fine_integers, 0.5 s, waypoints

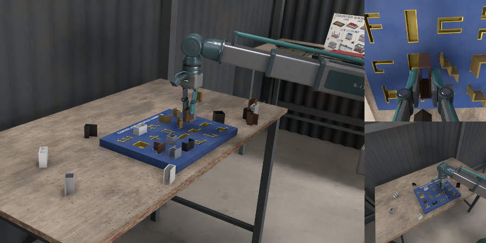R 725 259 958, 0 -1 -100, 100 -2 0, 14. Base. Camera -9 1518 1465, 48 -80 -36, -84 -54 6
72458,25906,95815,22360,21967,-185,1377,0,0,0

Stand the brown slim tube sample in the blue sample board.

70400,31667,92579,22394,22010,-139,0,0,1,0
